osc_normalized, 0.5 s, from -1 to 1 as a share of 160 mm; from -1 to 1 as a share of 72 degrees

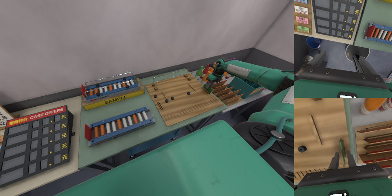R 491 -741 907, 0 0 -100, -1 -100 0, 26. L 352 412 1174, 0 0 -100, 0 -100 0, 110. Base. Head -22 50. Camera 125 -30 1477, 60 -24 -77, -37 -93 0

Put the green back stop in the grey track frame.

[-0.003, 0.003, -0.056, 0.000, 0.000, 0.000, 1.00, 0.000, 0.000, 0.000, 0.000, 0.000, 0.000, -1.00, 0.000, 0.000, 0.000, 0.000, 0.000]
